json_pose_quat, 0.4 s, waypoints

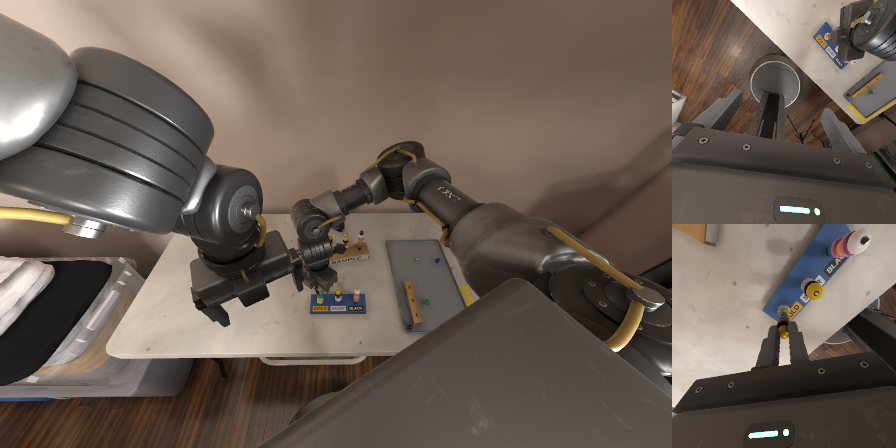R 442 -150 128, 0 0 -100, -91 -41 0, 14. L 317 -10 430, 0 0 -100, 0 -100 0, 110. Base. Camera 121 -38 779, 60 -32 -73, -47 -88 0
{"right": {"position": [0.442, -0.150, 0.128], "rotation": [0.002, -0.839, 0.544, -0.001], "gripper": 0.014}, "left": {"position": [0.317, -0.010, 0.430], "rotation": [0.000, 1.000, 0.000, 0.000], "gripper": 0.110}, "base": [0.000, 0.000, 0.000]}

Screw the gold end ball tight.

{"right": {"position": [0.442, -0.150, 0.127], "rotation": [0.000, -0.521, 0.853, 0.002], "gripper": 0.000}}
